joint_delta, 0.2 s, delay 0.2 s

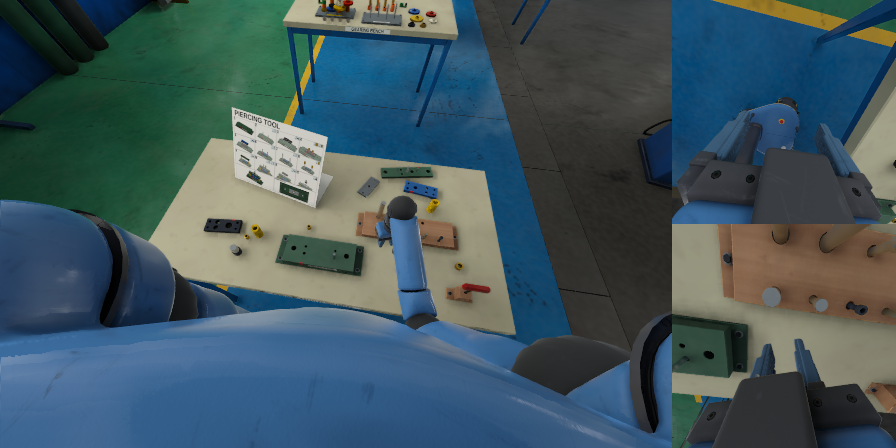R joints -15 5 105 1 -110 -4, 446 -115 81, -1 1 -100, 33 -94 -1, 30. L joints 99 -4 115 0 -111 -8, 29 532 78, 0 0 -100, 100 2 0, 94. Torso joints 784. Base. Camera 94 11 831, 46 8 -88, 16 -99 0

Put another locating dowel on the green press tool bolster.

R653550466494487323500 L499500500500500500500
